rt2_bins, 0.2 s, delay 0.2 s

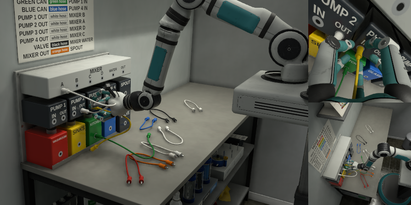R 753 97 193, 96 2 -28, -7 -95 -30, 48, tips 0 -31 147, 30 -10 147, 19 26 147, -19 26 147, -30 -10 147. Base. Camera -115 1213 641, 46 -84 -29, -87 -49 3

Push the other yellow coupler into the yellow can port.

0 103 128 153 126 129 128 165 128 128 128 128 128 128 128 128 128 128 128 128 128 128 128 128 128 128
